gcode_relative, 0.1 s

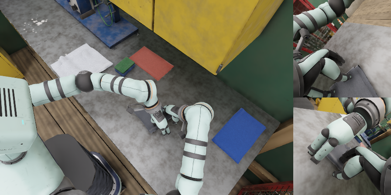R 575 -201 29, 0 0 -100, 0 100 0, 37, tips 13 14 104, 18 64 106, 4 64 105. L 507 -201 29, 0 0 -100, 0 100 0, 36, tips 13 -15 105, 18 -64 105, 3 -64 105. Camera 302 -350 738, 33 36 -87, 73 -69 -1

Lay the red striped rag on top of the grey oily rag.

T1 G91 G1 X-0.3 Y5.7 Z10.8 A-0.2 B0.1 C-1.7 S36.5
T2 G91 G1 X1.4 Y13.0 Z10.3 A0.0 B0.0 C2.5 S36.7
